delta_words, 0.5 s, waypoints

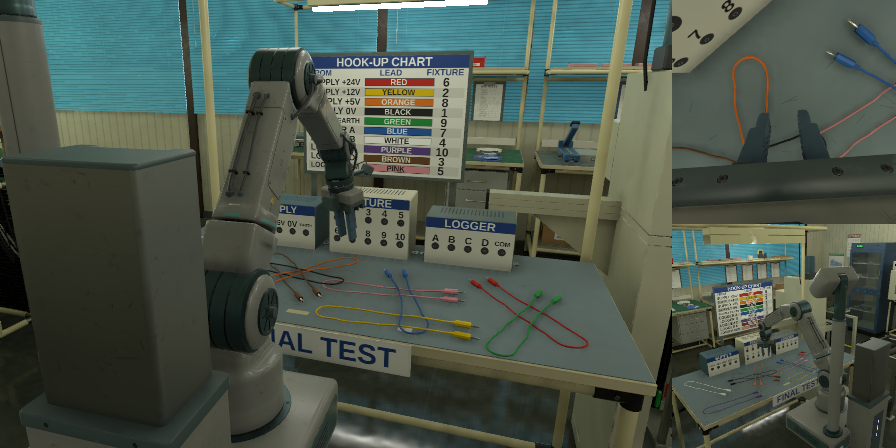R 30 363 1173, 14 98 12, 65 0 -76, 28. Base. Camera 466, 0 28 96, 100 0 0

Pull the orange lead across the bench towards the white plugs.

R left 28 down 42 away 81 tipaway 1 cw 4 tipright 1 B500500500
